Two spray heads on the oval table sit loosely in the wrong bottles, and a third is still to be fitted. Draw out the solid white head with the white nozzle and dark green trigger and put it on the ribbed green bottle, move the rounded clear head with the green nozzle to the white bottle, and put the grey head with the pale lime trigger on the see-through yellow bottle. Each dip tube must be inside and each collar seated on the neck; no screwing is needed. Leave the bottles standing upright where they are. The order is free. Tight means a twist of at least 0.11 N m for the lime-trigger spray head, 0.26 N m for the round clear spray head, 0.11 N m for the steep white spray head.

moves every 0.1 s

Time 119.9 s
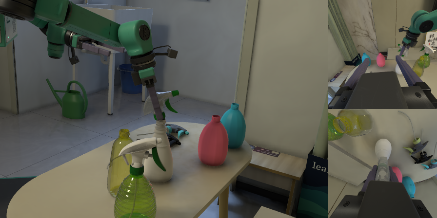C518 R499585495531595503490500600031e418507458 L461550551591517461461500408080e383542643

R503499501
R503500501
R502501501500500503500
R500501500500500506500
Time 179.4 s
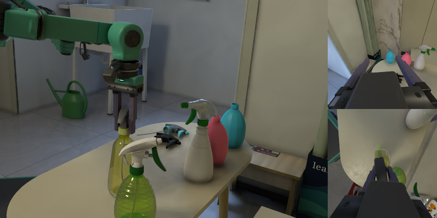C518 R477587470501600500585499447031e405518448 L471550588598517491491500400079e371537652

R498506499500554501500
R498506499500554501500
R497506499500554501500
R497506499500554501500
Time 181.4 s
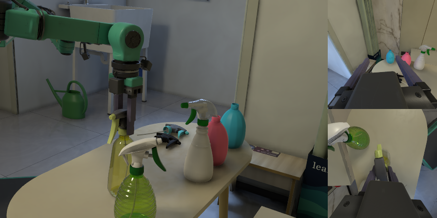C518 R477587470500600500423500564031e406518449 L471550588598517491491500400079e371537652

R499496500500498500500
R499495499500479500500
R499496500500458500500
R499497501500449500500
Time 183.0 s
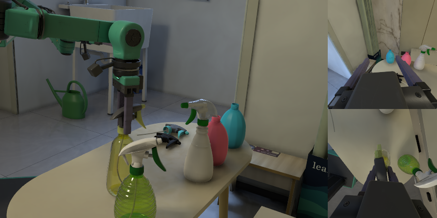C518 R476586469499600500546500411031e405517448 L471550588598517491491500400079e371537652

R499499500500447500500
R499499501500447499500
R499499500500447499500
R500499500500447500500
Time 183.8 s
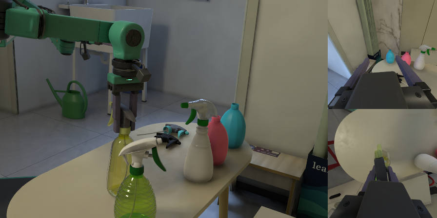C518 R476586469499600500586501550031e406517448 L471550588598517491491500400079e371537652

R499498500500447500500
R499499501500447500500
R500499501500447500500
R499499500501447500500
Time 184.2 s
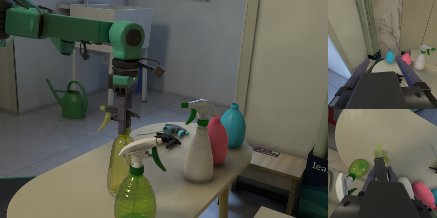C518 R477586469500600499523501597031e406517448 L471550588598517491491500400079e371537652

R499500500501451500500
R499504500500470500500
R499508501500493500500
R499506501500521499500
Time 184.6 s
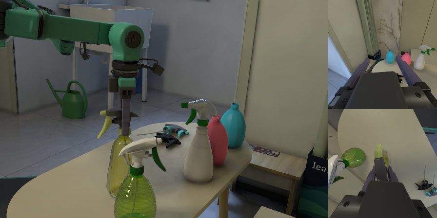C518 R476587469500600500478500598031e406517449 L471550588598517491491500400079e371537652

R499506501500543500500
R500506500500552500500
R500506500500554500500
R499506500500554500500
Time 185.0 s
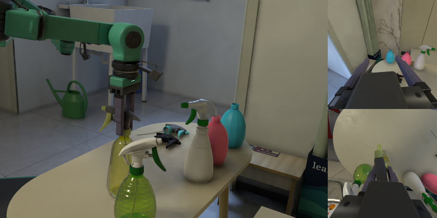C518 R476587469500600500547500588031e406518449 L471550588598517491491500400079e371537652

R499506500500554500500
R499506500500554500500e501498500
R499506500500554500500
R499506500500555500500
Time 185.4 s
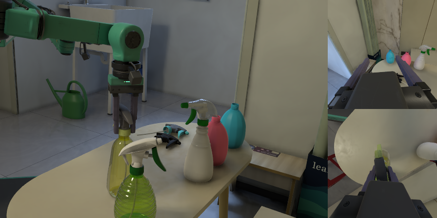C518 R477587469500600500599500517031e406517449 L471550588598517491491500400079e371537652

R499506500500555500500
R498506500500554500500
R498506500500554500500
R499506500500554500500
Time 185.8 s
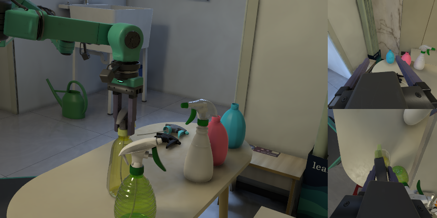C518 R477588469501600500580499440031e405518448 L471550588598517491491500400079e371537652

R499506500500554501500
R498506500500555500500
R498506500500555500500
R498506500501554500500
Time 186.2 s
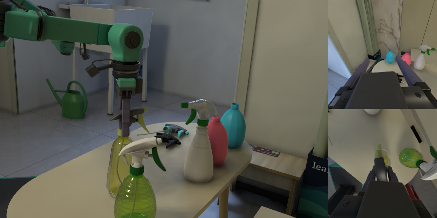C518 R477588469500600499512499401031e405518449 L471550588598517491491500400079e371537652

R499506501501554500500e500499500
R499506501500554500500e502499501
R499506501501554500500e500500500
R499506500501555500500e500501500
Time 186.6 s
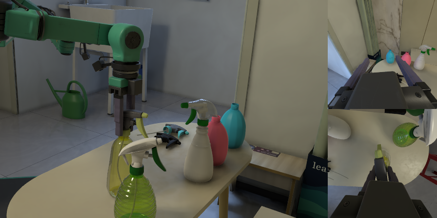C518 R477588469500600499436499423031e406518449 L471550588598517491491500400079e371537652

R499506501501555500500
R498506501500554500500
R498506501500554500500
R499506501501554500500
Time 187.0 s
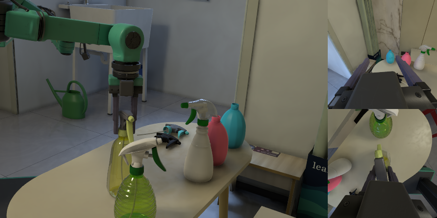C518 R476588469500600499400500493031e406518449 L471550588598517491491500400079e371537652

R499506501501554500500
R499506501500555499500
R499506501500551499500
R499506500501532500500
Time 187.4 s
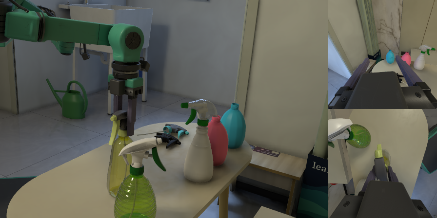C518 R476588469500600499419500558031e406519449 L471550588598517491491500400079e371537652

hold
R499506501500503500500
hold
hold
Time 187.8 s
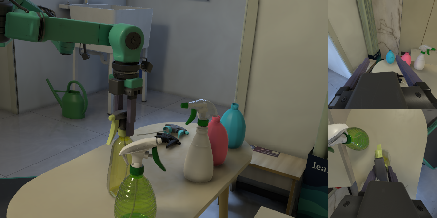C518 R476588470500600499425500566031e406519449 L471550588598517491491500400079e371537652

R499500500
R499496500501497500500
R499495500501478500500
R498496500500458500500
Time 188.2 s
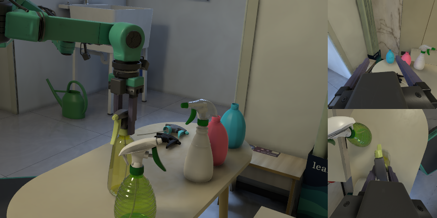C518 R477587469500600500416499554031e405519448 L471550588598517491491500400079e371537652

R498498501500449500500e500497500
R499499501500447500500
R500498500500447500500
R499499500500447500500
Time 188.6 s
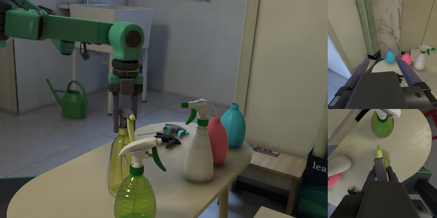C518 R476587469500600500405500469031e405518448 L471550588598517491491500400079e371537652

R499499500500447500500
R499499500500447500500
R499499501500447500500
R499499501500447500500
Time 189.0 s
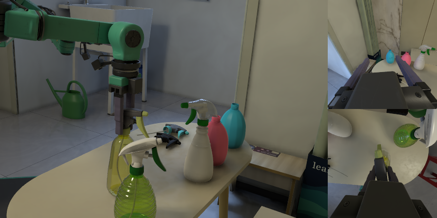C518 R476587469500600500457500410031e405518448 L471550588598517491491500400079e371537652

R499499500500447500500
R499499500500447500500
R499499500500447500500e501497500
R499499500500447500500
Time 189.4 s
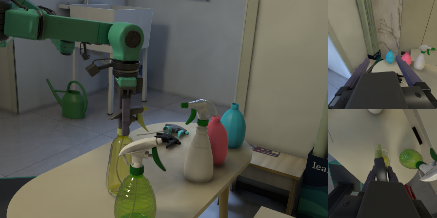C518 R476587469500600500536500407031e405518448 L471550588598517491491500400079e371537652

R500498500500447500500
R499499500500447500500
R499499501500447500500
R499499501500447500500
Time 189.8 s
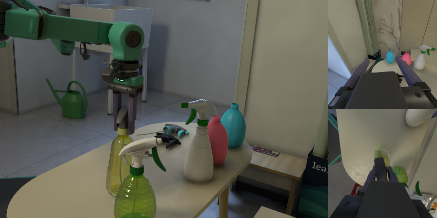C518 R476587469499600500592501462031e405518448 L471550588598517491491500400079e371537653

R500499500500447500500
R500499500500447499500
R499499500500447499500
R499499500500447500500
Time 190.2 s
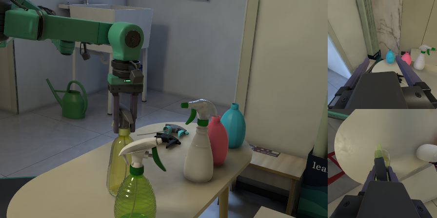C518 R476587469500600500591500540031e405518448 L471550588598517491491500400079e371537653

R499498501500446500500
R499499501500446500500e501496500
R499499500500447500500
R500498500500448500500
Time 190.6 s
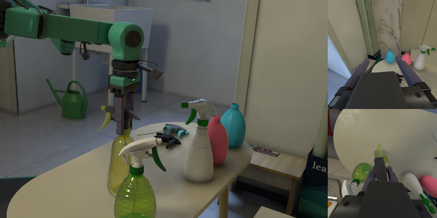C518 R476587469500600500533500594031e405517448 L471550588598517491491500400079e371537652

R499499500500447500500
R499500501500450500500
R499504501500469500500
R499508500500493500500
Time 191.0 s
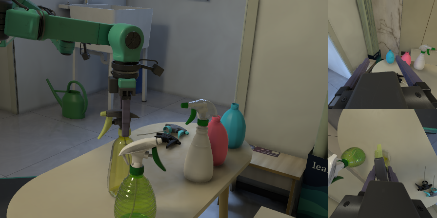C518 R477588469500600500477500597031e405517448 L471550588598517491491500400079e371537652

R499507500500521500500
R499506500500543500500
R499506500500552500500
R499506500500554500500
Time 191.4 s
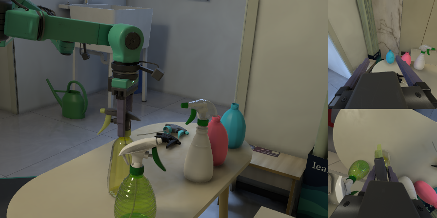C518 R477588469500600500538500593031e406518449 L471550588598517491491500400079e371537652

R499506500500554500500
R499506500500555500500
R499506500500555500500
R498506500500554501500
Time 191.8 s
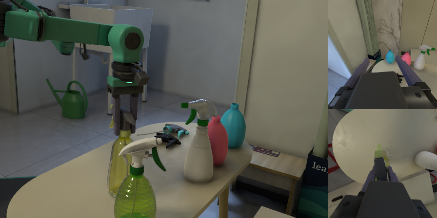C518 R477588469500600500593500536031e406518449 L471550588598517491491500400079e371537652

R498506500500554501500e500498500
R498506500500554500500
R498506500500555501500
R498506500500555501500
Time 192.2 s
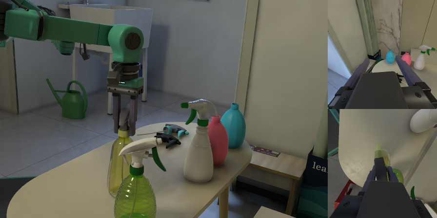C518 R477588469501600500594499467031e406518449 L471550588598517491491500400079e371537652

R498506500500554501500
R498506500500554501500
R497506500500554500500
R497506500500554500500
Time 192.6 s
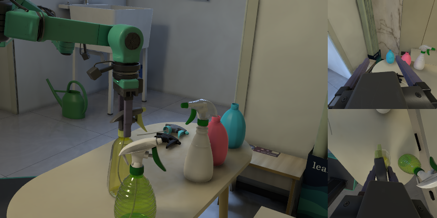C518 R477588469501600499532499405031e406518449 L471550588598517491491500400079e371537652

R498506500501555501500
R498506500501555501500
R498506500500554500500
R498506500500554500500e500499500
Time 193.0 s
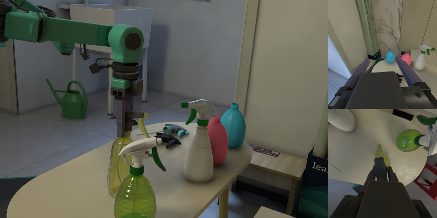C518 R477588469500600499462499407031e406519449 L471550588598517491491500400079e371537652

R498506500501554500500e501498500
R498506500501555500500
R498506501501555500500
R499506501500554500500
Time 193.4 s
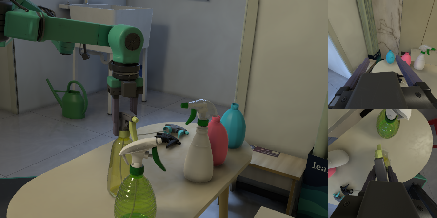C518 R476589469500600500404500473031e406518449 L471550588598517491491500400079e371537652

R499506500500554500500
R499506500500555500500
R499507499500555500500
R499507499500551500500
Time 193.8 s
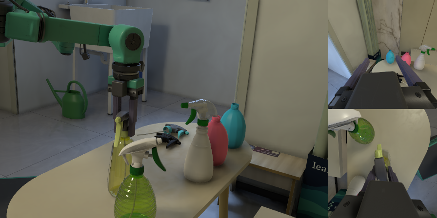C518 R477589470500600500414500550031e406519449 L471550588598517491491500400079e371537652

R499507499500532500500
R498507500500512500500
hold
hold
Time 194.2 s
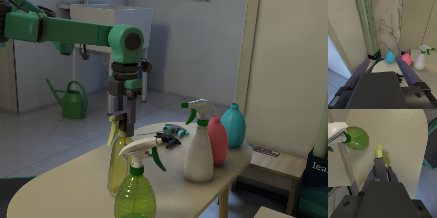C518 R477589470500600500424500565031e406519449 L471550588598517491491500400079e371537652

R499501499
R499496499500497500500
R499495500500478500500
R498495501500458500500
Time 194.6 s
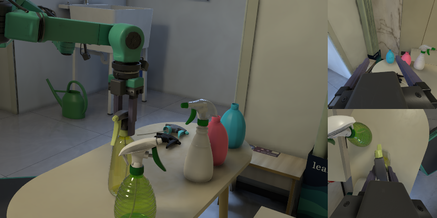C518 R477588469500600500411500546031e405519448 L471550588598517491491500400079e371537652

R498497501500449500500e503497501
R499500500500451500500
R499505500500470500500
R499510500500489500500
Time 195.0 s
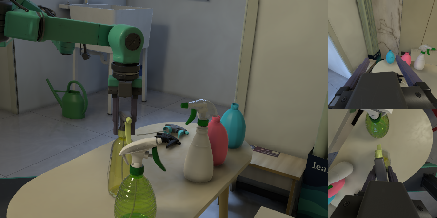C518 R476589469500600500400500491031e405518448 L471550588598517491491500400079e371537652

R499510500
R499513500500504500500
R499514500500523500500
R499514500500544500500
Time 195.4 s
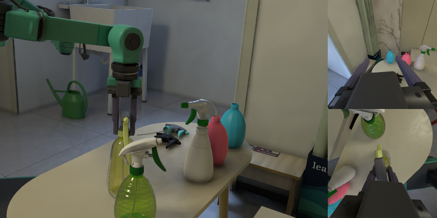C518 R476589470500600500401500513031e406519449 L470550588598517491491500400079e371537652

R499514499500553500500
R500514499500551500500
R499514499500533500500
R499514499500513500500
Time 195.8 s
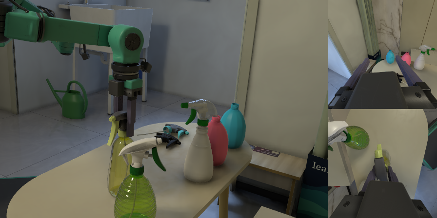C518 R476589470500600500424500565031e406519449 L470550588598517491491500400079e371537652

hold
hold
R499506499
R498499498
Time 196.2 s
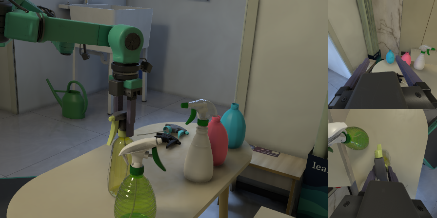C518 R476589470500600500425500566031e406519449 L471550588598517491491500400079e371537652

R495493496
R489488492
R477489484
R466494475
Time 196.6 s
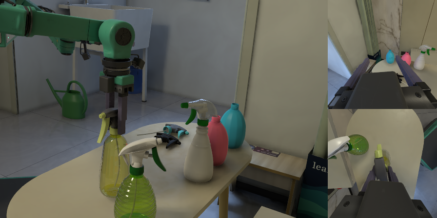C518 R470585464501600500425501566031e400515445 L471550588598517491491500400079e371537652

R463497472
R465499474
R472502480
R481504486
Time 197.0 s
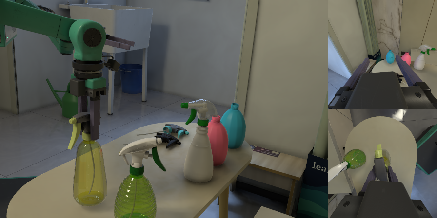C518 R456586454500600500425500566031e386507440 L471550588598517491491500400079e371537652

R490507493
R496508498
R499505500
hold
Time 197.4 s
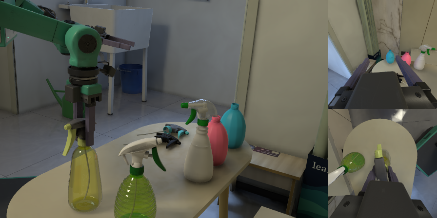C518 R454589453500600500425500566031e384506440 L471550588598517491491500400079e371537652

hold
R499499500500500500530
R499497500
R500489500
R500478501e496500499
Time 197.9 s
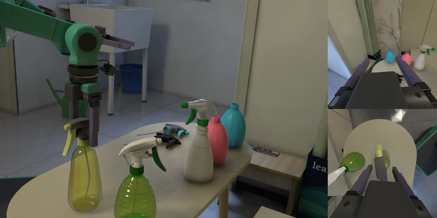C518 R455587453500600500425500566061e384506440 L471550588598517491491500400079e371537652

R499465501e494500499
R498456501
R499452501
R499452500500500500513
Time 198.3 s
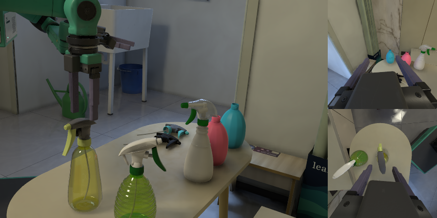C518 R454569453500600500425500566061e381505440 L471550588598517491491500400079e371537652

R499456500
R499461500500500501520
R499471501
R500482501
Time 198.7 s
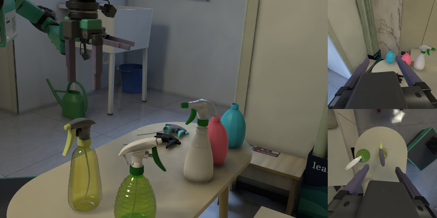C518 R454552453500600500425500566080e382505440 L471550588598517491491500400079e371537652

R500491501
R499497500
hold
hold
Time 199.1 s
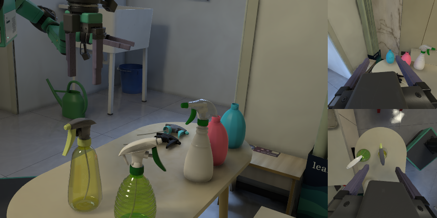C518 R455550453500600500425500566080e383505440 L471550588598517491491500400079e371537652

hold
hold
hold
hold
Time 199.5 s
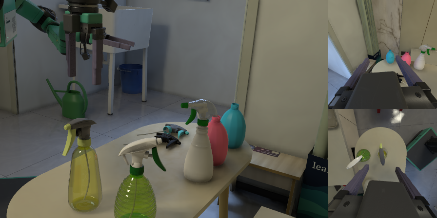C518 R455550453499600500425500566080e383505440 L471550588598517491491500400079e371537652

hold
hold
hold
hold
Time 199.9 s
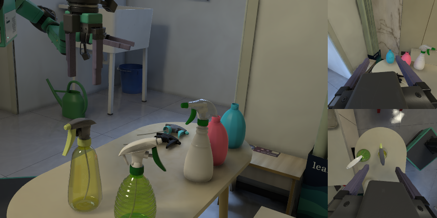C518 R455550453499600500425500566080e383505440 L471550588598517491491500400079e371537652

done
